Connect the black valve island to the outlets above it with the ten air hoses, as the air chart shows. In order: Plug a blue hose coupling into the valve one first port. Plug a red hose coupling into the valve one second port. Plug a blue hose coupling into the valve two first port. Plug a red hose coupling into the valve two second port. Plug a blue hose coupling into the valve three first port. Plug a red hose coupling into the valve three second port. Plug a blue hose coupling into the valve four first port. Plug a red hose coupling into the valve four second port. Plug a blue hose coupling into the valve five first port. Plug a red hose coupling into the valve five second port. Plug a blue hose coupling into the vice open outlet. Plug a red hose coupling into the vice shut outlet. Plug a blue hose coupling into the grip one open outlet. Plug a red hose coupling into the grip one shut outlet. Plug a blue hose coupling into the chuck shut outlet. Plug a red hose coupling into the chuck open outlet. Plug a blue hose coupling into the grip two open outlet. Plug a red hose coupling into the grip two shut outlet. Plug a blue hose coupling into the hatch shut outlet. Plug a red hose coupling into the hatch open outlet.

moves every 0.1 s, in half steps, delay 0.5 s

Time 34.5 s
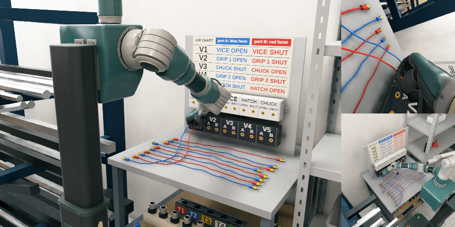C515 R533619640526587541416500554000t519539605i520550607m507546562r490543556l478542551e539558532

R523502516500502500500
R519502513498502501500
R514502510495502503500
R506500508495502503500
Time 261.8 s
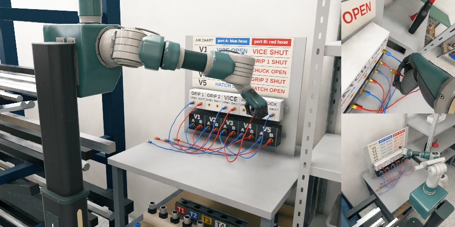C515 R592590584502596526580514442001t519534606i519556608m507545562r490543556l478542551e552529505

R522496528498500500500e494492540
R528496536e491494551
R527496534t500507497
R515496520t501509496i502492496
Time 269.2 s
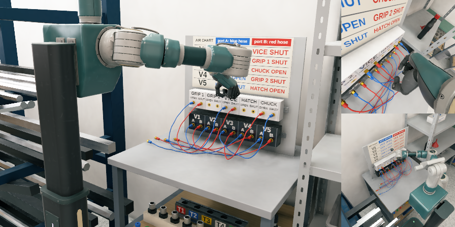C515 R559572600498596527593512466011t517528607i518565608m507543574r490540566l478540559e551523514

R401508532501468496500e480504546
R401510532501468496500e478506546
R400514534502468499500e473510549
R402518535502468499500e471512548
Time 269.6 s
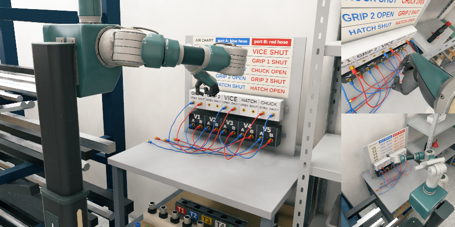C515 R538571607493596527599510489011t517528607i518565608m507543574r490540566l479540559e549524521

R405524533503468497500e467514549
R406528536503470497500
R409536534503470497500
R415546534502470499500
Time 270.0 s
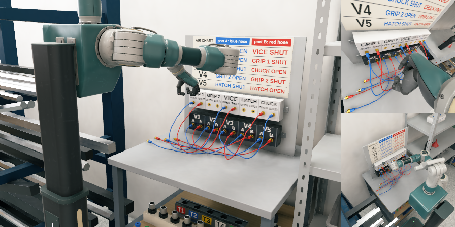C515 R514573615490596526599507515011t517528607i518565608m507543574r490540566l479539560e543525534

R426558533502472499500e462528534
R438570532503474497500e466530527
R462586521503474497500e477536511
R485598511502476499500e489542493
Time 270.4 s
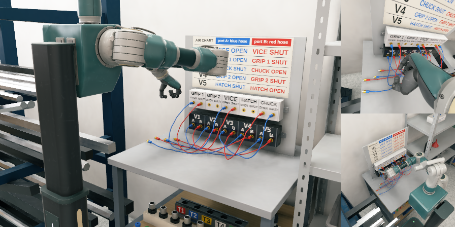C515 R496578622486596525594504535011t517528607i518565608m507543574r490540566l479539560e537528543

R497600503502482499500e491546487
R500600498502488499500e486548488
R500590498e484544490
R500572498e485536492
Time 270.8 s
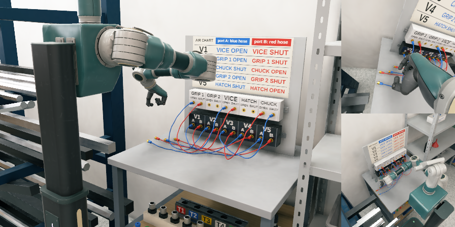C515 R480590630483596523584502554011t517528607i518565608m507543574r490540566l479539560e529534551

R500540498
R499512498
hold
hold
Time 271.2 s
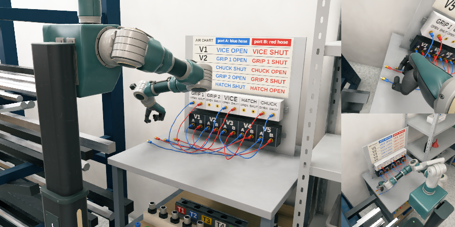C515 R478612632481596521575500566011t517528607i518565608m507543574r490540566l479539560e526544549

R498500500
hold
hold
hold
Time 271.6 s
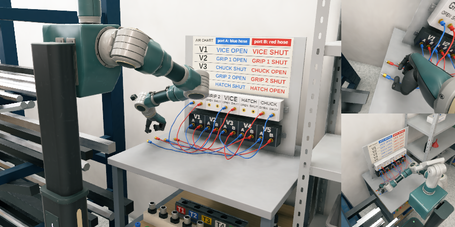C515 R478622632481596522575500566011t517528607i518565608m507543574r490540566l479539560e524549548

R490522506500502500500
R485546511500506500500
R482552512500508500500
R485546511502506500500e466524512
R490538508
R492530506
R495524503
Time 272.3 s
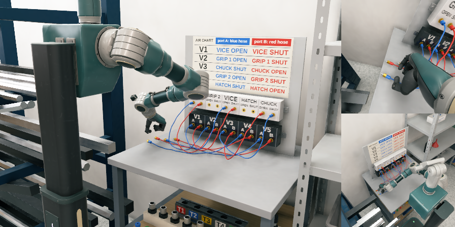C515 R478624632481596522576500565011t517528607i518565608m507543574r490540566l479539560e523550549

R496518501
R498512500
R498508500
R498506500
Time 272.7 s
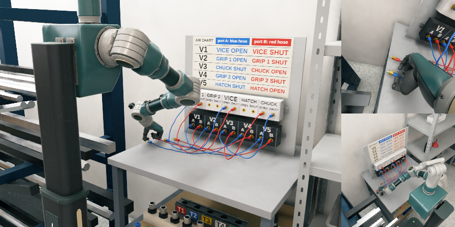C515 R475634635482596523578500562011t517528607i518565608m507543574r490540566l479539560e516556551

hold
hold
Rt500505500i500495500
hold
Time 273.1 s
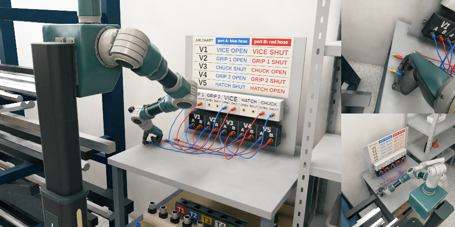C515 R475638635481595523578500562011t517528606i518565608m507543574r490540566l479539560e513558551

Ri500495500
R499504498i501496501
Ri501496501
Rt500502501i501496501
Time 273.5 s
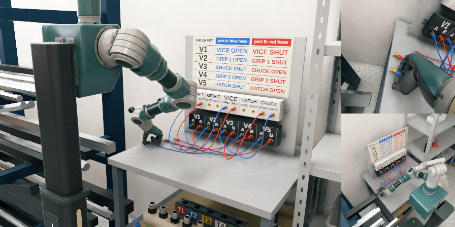C515 R475639635481595523578500562011t517529606i518565607m507543574r490540566l479539560e513559551

Rt500499500i500499499
Rt500504498i500496497m500500498r500500498l500501498
Rt501508496i501492495m500500497r500500497l501500497
Rt501509496m500500497r500500497l501500497
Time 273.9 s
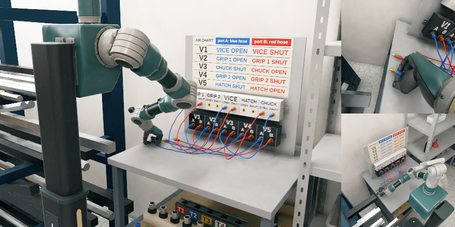C515 R475639635482595523578500562003t518533606i519559608m507543574r490540566l479539560e513559551

Rt501510496i502491496m500500497r500500497l501501497
Rm500500497r500500497l501500498
Rm500500497r500500497l500500498
Ri501491496m500500497r500500497l500500498
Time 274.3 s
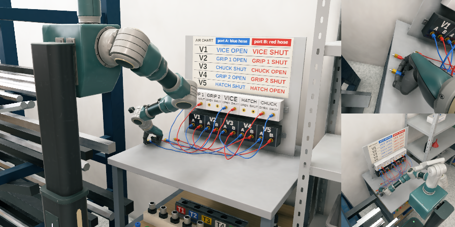C515 R475639635482595523578500562001t518534605i519557607m507543573r490540565l479539558e513559551

hold
R499494498t501511494i501489494m500500497r500501498l500501498
R499480498t501512494i501488494m500500497r500501498
R500458500500506500500t501511495i501489494e513478507
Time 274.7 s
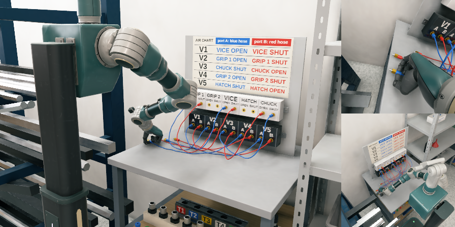C515 R475639635482595523578500562000t518535605i520557607m507543569r490540561l479539555e513559551

R502438500498514501500t501507497i500493497m500501498r499501498l500501499
R506424501498524501500t501506497
R510414501497532503500t502508497i502492496m500501499r500501499l500501499e509472513
R515412500497534503500t501509496i502490495r500502499e509468515
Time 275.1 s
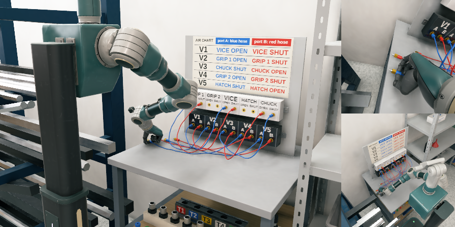C515 R475637635482596523578500562000t518535605i520556607m507544564r490541558l479540552e514558550

R521414499497536503500t501511495i502489494e507470514
R525420498497538503500t502512494i502488493e505474512
R530424495497538503500t502513493i503487491e508474508
R535430492497536503500e509476506
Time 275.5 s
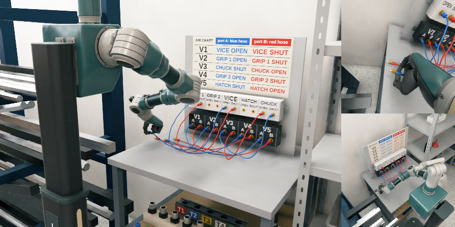C515 R476624635483595525586502551000t518535606i518557608m507544563r490541556l478541551e516554552

R542436490497536503500i503487492e512478503
R549442488497538503500e515480498
R553448485497538503500e516482496
R556454483497536503500e517484492
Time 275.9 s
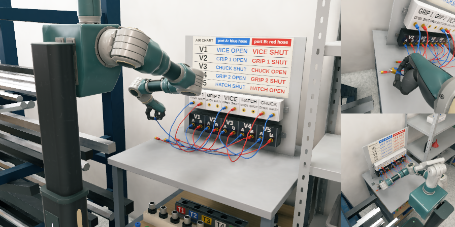C515 R482606635487595527596505526000t518535606i518556608m507545562r490543556l478542551e518547554

R561460480497536503500t501511494i502489493e519486488
R568468478497536503500t501510495i502490494e522488485
R572476477497536503500t501506498i500494497e523492481
R576486476497538503500e521496481
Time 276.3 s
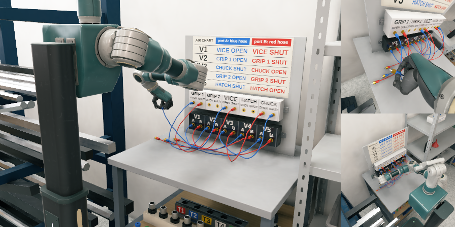C515 R492592632492596528600509499000t518535606i519556608m507545562r490543556l478542551e521543555

R580498477497538503500e520498480
R584510480498534501500e518500480
R586522485498530501500e512504485
R577528497500522502500e506504491
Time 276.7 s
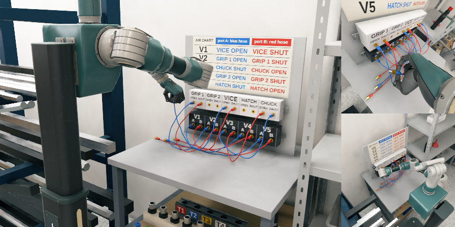C515 R507584628496596528595512472000t517535606i521556608m507545562r490543556l478542551e526539552

R559528511500510500500e497502503
R533520515t501507496i500492495e494500507
R511508507t502509495i501491494
R500500500t502508496i501492495
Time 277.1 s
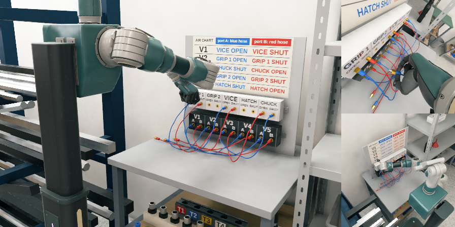C515 R525585623501596526584513447001t518535606i520556608m507545562r490543556l478542551e530539547

Rt501506498i501494497
hold
hold
R507500514502504499500i501494496
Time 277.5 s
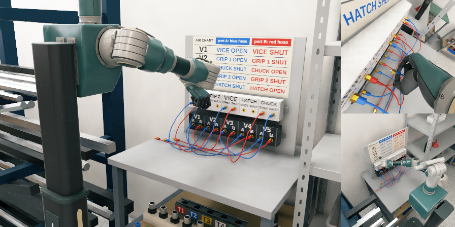C515 R537591625502597526580514441001t518535606i519556608m507545562r490543556l478542551e531539546

R518500527502506499500
R523500531502506499500
R522500528503506497500
R513498520
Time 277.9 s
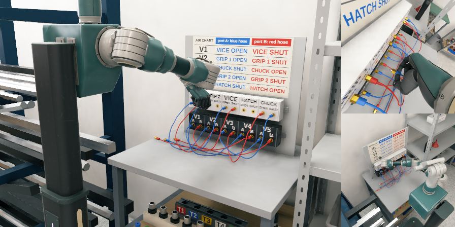C515 R537591625502597526580514442001t518535606i518556608m507545562r490543556l478542551e531539546

R505498512
R503498505
R503498505
R502498507
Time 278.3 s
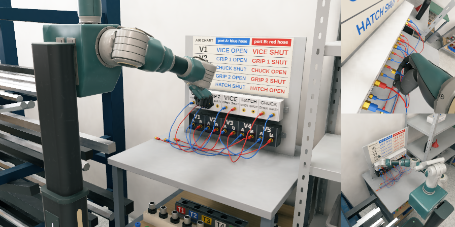C515 R542591630504596527578514439001t518535606i518556608m507545562r490543556l478542551e528539550

R502498507
R500498506
R502498507t502507497i502492496
Rt502509496i502491495
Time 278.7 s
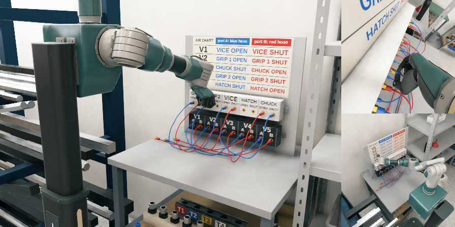C515 R544591633505596528577514438001t518535606i518556608m507545562r490543556l478542551e526538553

Rt502510495i502490494
Rt503512494i502489493
Rt503513493i502488492
Ri502487492
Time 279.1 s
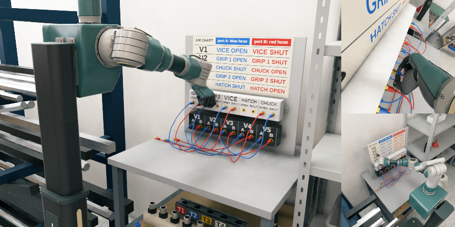C515 R544591634505596528577514438001t517535606i519556608m507545562r490543556l478542551e524537554

hold
R500498502t503516492i502485490
R501498504t504521487i503480485
R502496507t504522486i503479484
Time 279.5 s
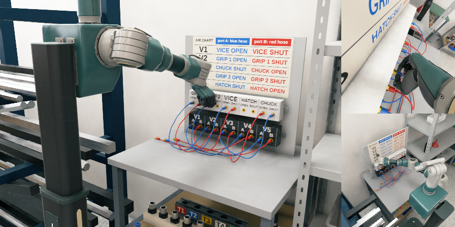C515 R545591635505596528577514438000t517535606i519556608m507545562r490543556l478542551e524537554

R504498507t505523486i504478484
R506498508
R508498510
R510498511
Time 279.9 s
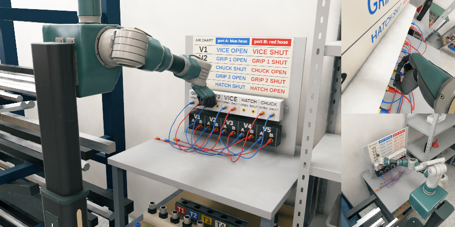C515 R545591635505596528577514438000t517536606i520556608m507545562r490543556l478542551e524537554

R509496513
R509496513
R507496512t505522485
hold
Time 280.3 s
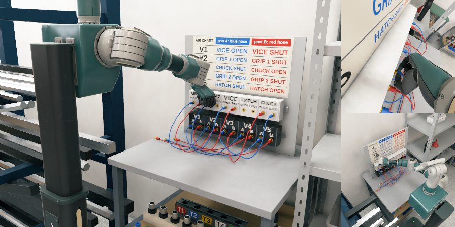C515 R545591636505596527577514438000t517536606i518556608m507545562r490543556l478542551e523537555

hold
hold
hold
R501498502t503512494i503488493
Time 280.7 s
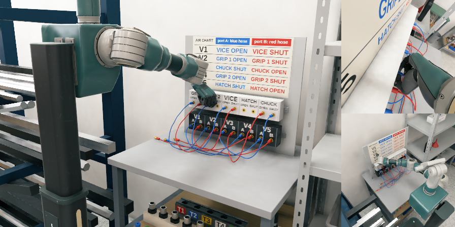C515 R546591637505596527577514438000t515536606i518556608m507545562r490543556l478542551e522536557

R498498500t500499500i500499500
R495498497i500501500
R493498494t500498500i500502500
R492500492t500498500
R490500491t500497501i500502500
R492498492t501492501i499508499m500499504r500499504l500499503
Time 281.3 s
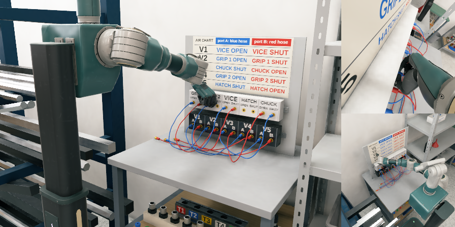C515 R546591637505596528577514438000t515537606i518557609m507545562r490543556l478542551e522536557

R492494492t502494501i499509499m500499506r500499503
R488480489t502498500i499505499m500500507r500498506l501498506
R479462486500498500500i500500499m500500506r500499504l500499503e517484492
R462446486500490500500t501501499i500499500m500500505r500500504l500500503e521478489
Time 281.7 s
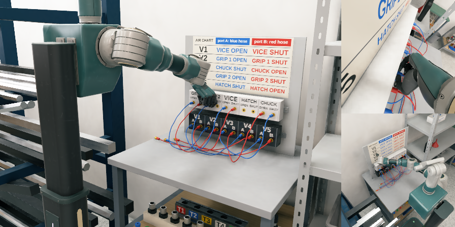C515 R545591636505596528577514438003t514534606i518559609m507545562r490543556l478542551e523537556

R448438485500482500500i500499500m500500504r500500503l500500502e522478487
R434442491500474498500t501500500
R426452498501468496500r500500502
R421466503501464496500r500500502l501500501
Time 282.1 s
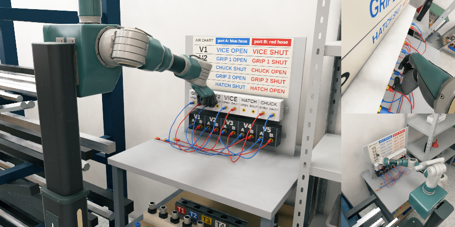C515 R544589634505596528577514438013t516527607i517567608m507544568r490541560l478540554e525537554

R422476507501464496500r500499501
R425486510500464498500e496488509
R427494512500464498500l500499501e497474512
R426502514501464496500e492478515
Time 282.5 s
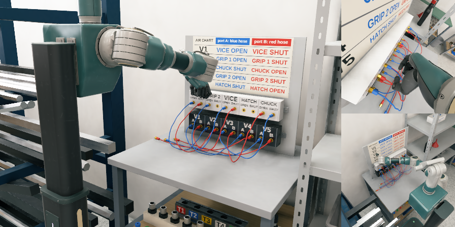C515 R534577632503596529584514448011t517529606i517566608m507544574r490541564l478540558e530533551

R428508517501464496500
R430514517501464496500
R434522516501464496500
R440532518503464497500
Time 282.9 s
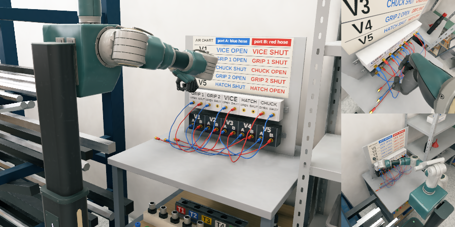C515 R518572633498595530596511473011t517529607i517566608m507544574r490540566l479540559e530531551

R446540519502464499500
R452550519500464498500
R460556519503464497500
R471566515503464497500
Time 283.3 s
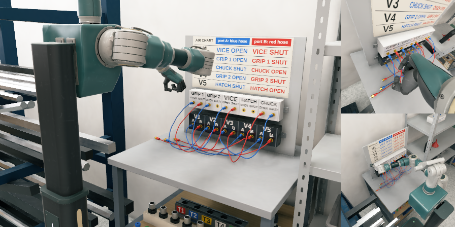C515 R502573637493595529600508500011t517529607i517566608m507544574r490540566l479539560e527529554

R482572512503464497500
R494578507503464497500
R500582502501464496500e504530483
R502588499501466496500e503530482
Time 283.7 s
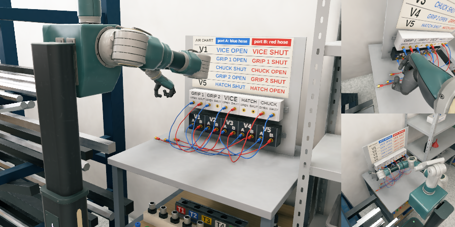C515 R491582641487595527596506527011t517529607i517566608m507544574r490540566l479539560e524533556

R502590499503470497500e498534483
R505584495502482499500e493536486
R506570493e490532489
R503540495
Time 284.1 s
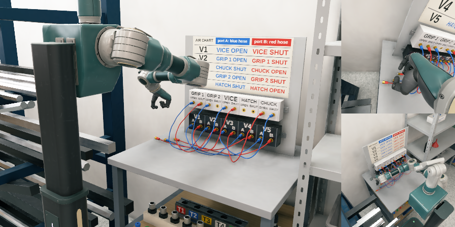C515 R486597644483595524585502552011t517529607i517566608m507544574r490540566l479539560e524540554

R500512498
hold
R499500498500500500500
hold
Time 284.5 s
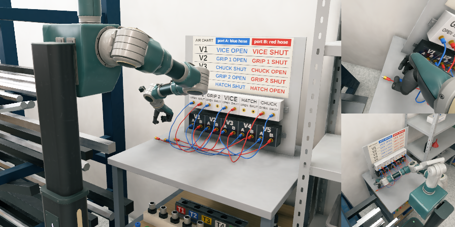C515 R487616644480596521573500569011t517529607i517566608m507544574r490540566l479539560e523547550

hold
hold
R492522506
R487546511
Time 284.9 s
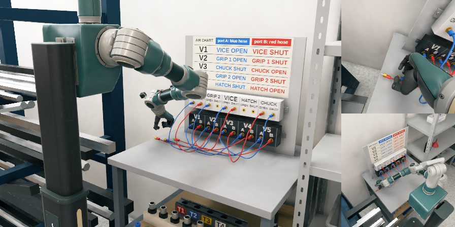C515 R488622644480596521573500569011t517529607i517566608m507544574r490540566l479539560e522549550

R482554512500498500500
R485548511
R488538507e473516510
R493528504e477510509
R495522503e482510506
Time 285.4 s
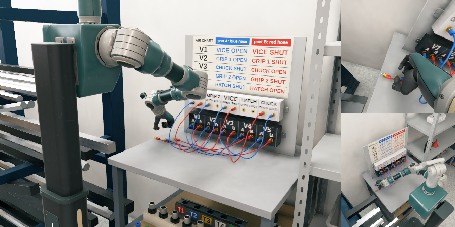C515 R488623644480596521573500569011t517529607i517566608m507544574r490540566l479539560e521550550

R496518499
R496512499
R498508500
hold
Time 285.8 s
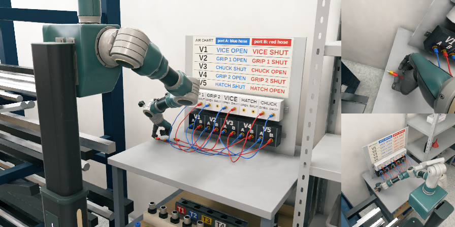C515 R485634647479596521572501569011t517529607i517566608m507544574r490540566l479539560e514556552

Rr500501501
hold
hold
hold
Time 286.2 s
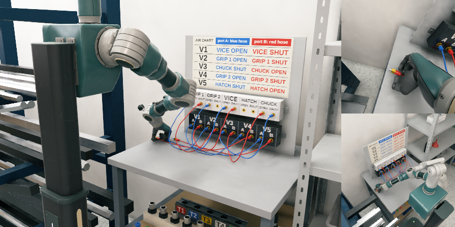C515 R484638647479596521572500569011t517529607i517566608m507544574r490540566l479539560e512557552

hold
hold
Rt500504500i500496500
Rt500505500i501495500
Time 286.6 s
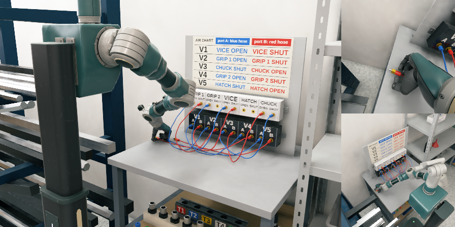C515 R484638647480596521572500569011t517529607i517566608m507544574r490540566l479539560e511558553

Ri501495500
Ri501495500
Rt500501500i500495500
Rt500502500i500495500
Rt500499499i500499499
